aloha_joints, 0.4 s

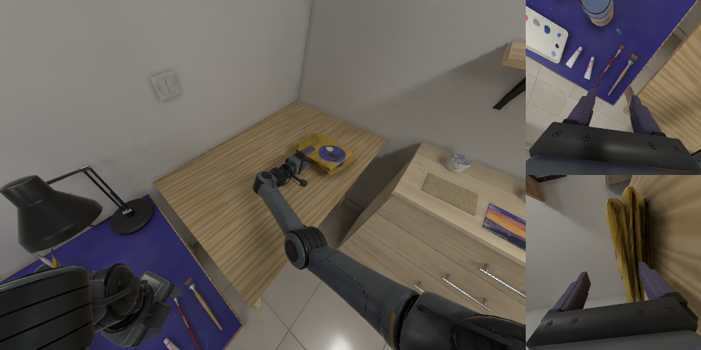R joints 47 -6 20 42 71 17 -92, 638 -527 99, 18 -98 -4, 0 4 -100, 86. L joints 127 33 -114 132 -68 21 45, 354 137 190, 0 0 -100, 63 -78 0, 60. Torso joints 328. Base. Head -30 50. Camera 227 -39 677, 56 -32 -77, -50 -87 0
[2.215, 0.577, -1.988, 2.298, -1.185, 0.367, 0.787, 0.64, 0.818, -0.109, 0.343, 0.728, 1.231, 0.291, -1.611, 0.92, 0.328, 0.000, 0.000, 0.000, -0.524, 0.871]

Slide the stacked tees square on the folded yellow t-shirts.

[2.215, 0.577, -1.988, 2.298, -1.185, 0.367, 0.787, 0.64, 0.824, -0.098, 0.348, 0.719, 1.222, 0.288, -1.610, 0.92, 0.328, 0.000, 0.000, 0.000, -0.524, 0.871]
